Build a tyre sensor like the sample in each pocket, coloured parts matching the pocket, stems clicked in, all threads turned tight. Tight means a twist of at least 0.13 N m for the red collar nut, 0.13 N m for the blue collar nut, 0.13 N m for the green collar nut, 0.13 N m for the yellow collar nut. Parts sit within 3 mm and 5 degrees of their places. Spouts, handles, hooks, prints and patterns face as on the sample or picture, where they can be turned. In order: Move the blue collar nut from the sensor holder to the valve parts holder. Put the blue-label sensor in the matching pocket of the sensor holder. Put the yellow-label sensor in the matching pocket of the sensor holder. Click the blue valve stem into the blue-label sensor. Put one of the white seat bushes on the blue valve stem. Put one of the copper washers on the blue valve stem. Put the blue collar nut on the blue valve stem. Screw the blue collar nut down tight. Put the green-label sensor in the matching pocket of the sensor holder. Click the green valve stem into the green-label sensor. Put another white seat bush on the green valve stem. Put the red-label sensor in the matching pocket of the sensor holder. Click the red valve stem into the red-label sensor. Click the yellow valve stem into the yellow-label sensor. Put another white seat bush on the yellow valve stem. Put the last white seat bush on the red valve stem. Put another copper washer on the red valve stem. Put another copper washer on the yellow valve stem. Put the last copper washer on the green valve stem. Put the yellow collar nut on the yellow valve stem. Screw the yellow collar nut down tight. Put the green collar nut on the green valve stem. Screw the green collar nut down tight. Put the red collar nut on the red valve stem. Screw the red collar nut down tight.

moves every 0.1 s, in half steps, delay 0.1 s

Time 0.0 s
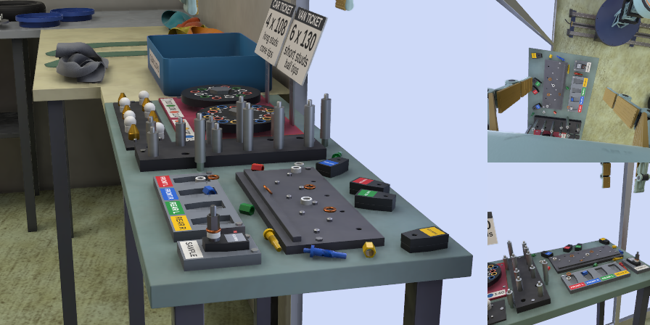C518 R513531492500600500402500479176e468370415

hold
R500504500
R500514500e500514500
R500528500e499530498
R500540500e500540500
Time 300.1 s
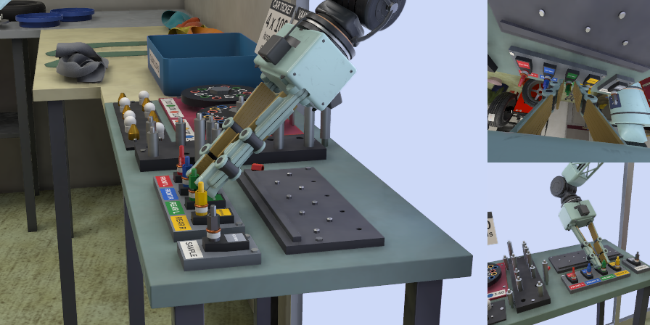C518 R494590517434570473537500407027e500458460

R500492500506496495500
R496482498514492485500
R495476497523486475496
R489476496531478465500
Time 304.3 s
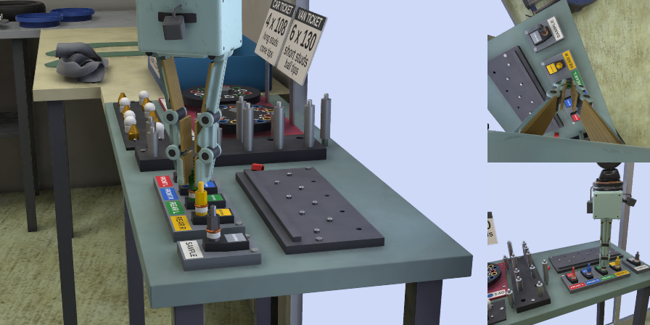C518 R489587514500600500412500548013e461416438

R500502500500578500500
R500502500500578500500
R500502500500578500500
R500502500500578500500
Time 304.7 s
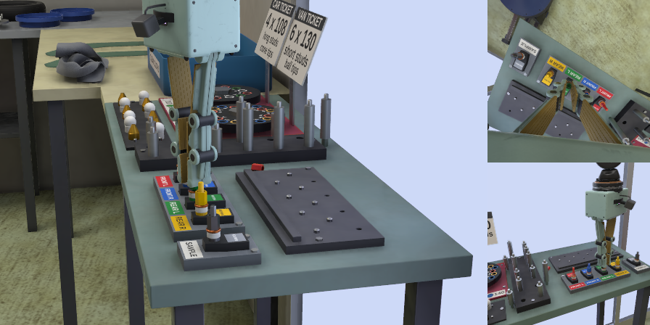C518 R489587514500600500456500590013e461416439

R500502500500576500500
R500502500500578500500
R500502500500578500500
R500504500500578500500
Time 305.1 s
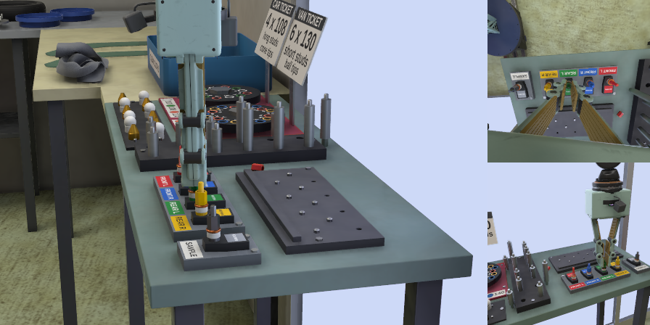C518 R489587514500600499514501599013e461417439

R500504500502578499500
R500504500502578499500
R500504500500578500500
R500504500500576500500
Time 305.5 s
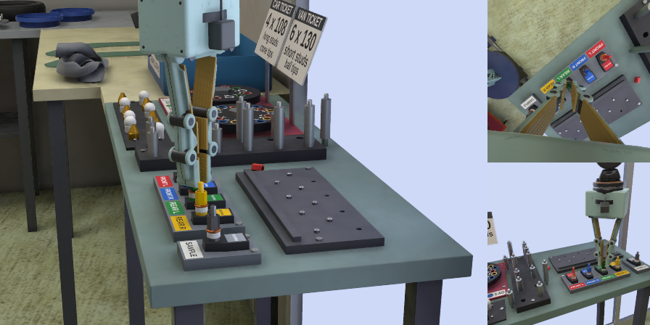C518 R489587514500600500562500578013e461416438

R500504500500576500500
R500504500500578500500
R500504500500578500500
R500504500500578500500
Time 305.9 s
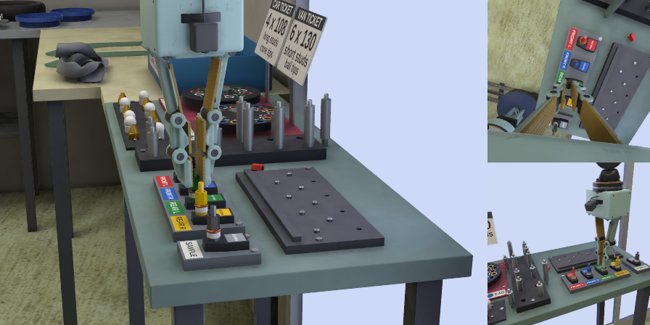C518 R489587514500600500598500522013e461416438

R500504500500572500510
R500504500499546498500
R500504500499520498500
hold
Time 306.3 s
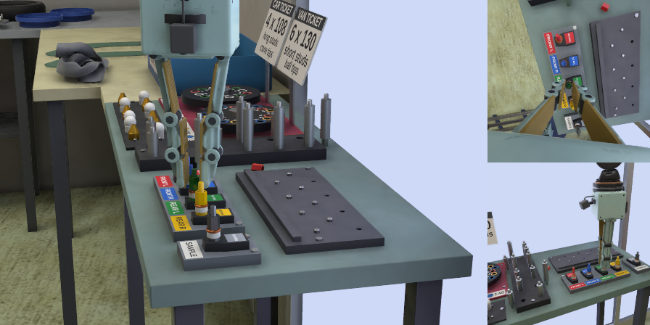C518 R489588514500600500599500485023e461417439

R500498500
hold
hold
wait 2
R500500500500466500500
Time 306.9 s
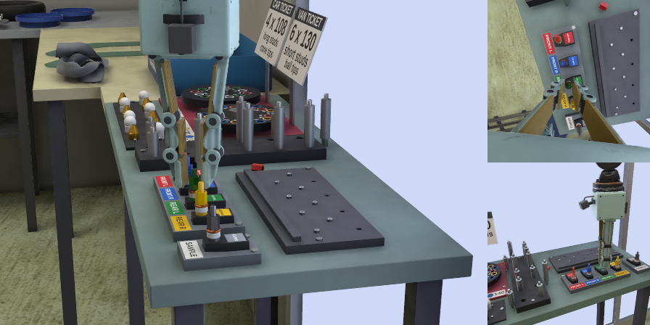C518 R489587514500600500599500485023e461417439

R500500500500432500500
R500500500500420500500
R500500500500420500500
R500500500500420500500
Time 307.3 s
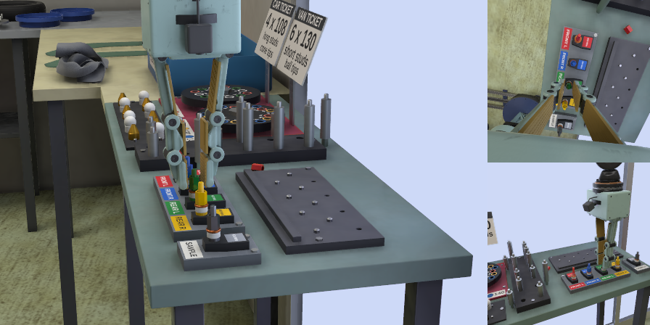C518 R489587514501600500591500540023e461416439

R500500500500420500500
R500500500500422500500
R500500500500422500500
R500500500498420501500
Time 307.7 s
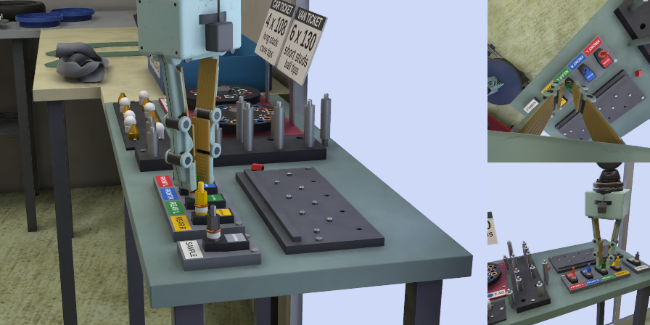C518 R489587514500600500558500582023e461416438

R500500500498420501500
R500500500500420500500
R500498500500422500500
R500500500500422500500
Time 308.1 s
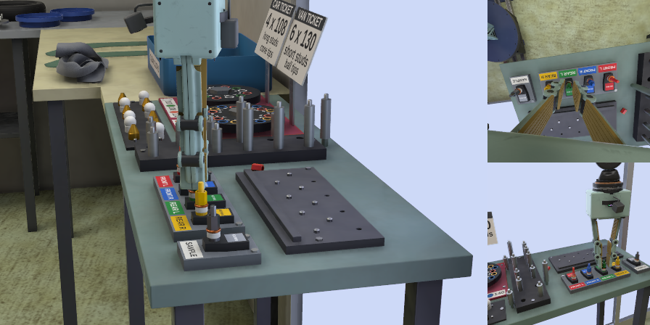C518 R489587514500600500492500600023e461417439

R500500500500420500500
R500500500500420500500
R500500500500420500500
R500500500500420500500
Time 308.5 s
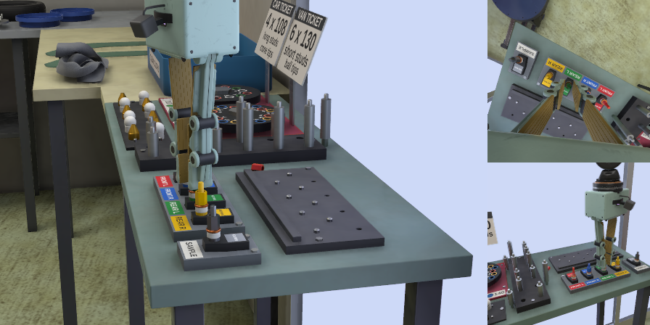C518 R489587514500600500442500581023e461416439

R500500500500422500500
R500500500500422500500
R500500500500420500500
R500500500500420500500
